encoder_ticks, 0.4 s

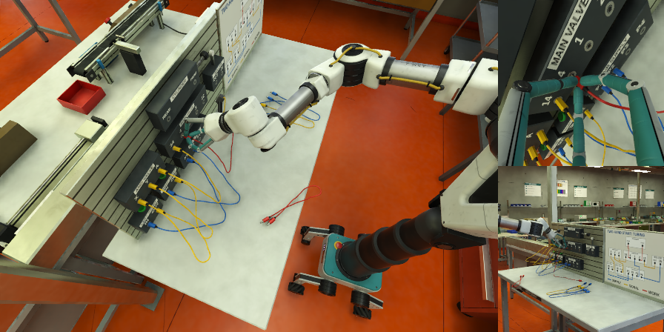R joints 76 21 -89 86 32 -71 -102, 815 -37 220, 72 -5 -70, -70 4 -72, 7, tips 0 -12 200, 9 0 196, -9 0 196. Torso joints 476. Base. Camera 484 371 899, 14 -47 -87, -95 -31 2
2911,2288,1040,3021,2412,1235,888,7,0,-12,200,9,0,196,-9,0,196,476,0,0,2048

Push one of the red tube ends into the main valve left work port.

2915,2279,1041,2997,2417,1247,877,9,0,-11,200,-10,-5,188,10,-3,188,476,0,0,2048
